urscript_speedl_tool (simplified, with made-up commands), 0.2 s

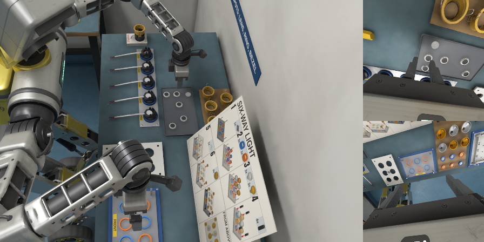R -50 771 287, 0 100 0, 11 0 -99, 110. L 63 1019 870, 0 100 0, 11 0 -99, 29. Base. Camera 1081, 6 83 56, 100 -7 0

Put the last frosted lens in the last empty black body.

right: speedl(in_tool([0.000, 0.000, 0.000, 0.00, 0.00, 0.00]), a=5)
right: rq_move(0)
left: speedl(in_tool([0.094, 0.086, 0.069, 0.00, 0.00, 0.00]), a=5)
left: rq_move(187)
set_base([0.000, 0.000, 0.00])
